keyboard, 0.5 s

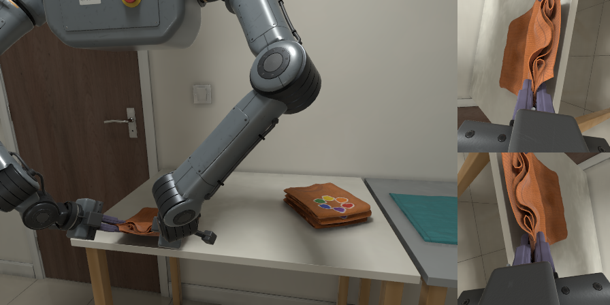R -168 404 711, -28 55 79, 13 -79 59, 9. L -310 404 740, 57 55 61, -12 79 -60, 9. Base. Camera 467, -1 26 96, 100 2 0

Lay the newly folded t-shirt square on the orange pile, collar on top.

R> d2 r37 w8 k8 j1 x3 L> d2 r37 w8 k8 j2 x8
